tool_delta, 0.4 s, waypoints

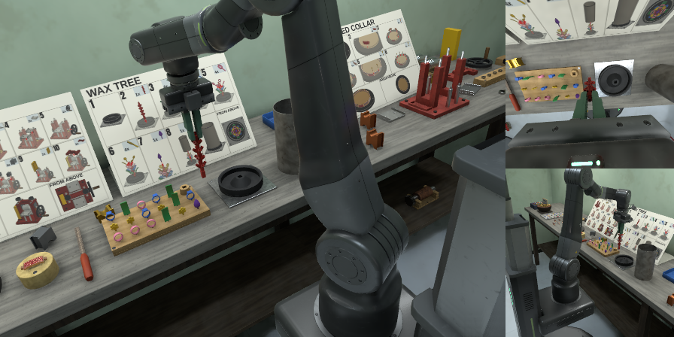R -180 406 800, 0 100 0, 87 1 50, 9. Base. Camera 584, -6 54 84, 99 10 0

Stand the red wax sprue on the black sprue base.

R475582500499500500491 B500500500
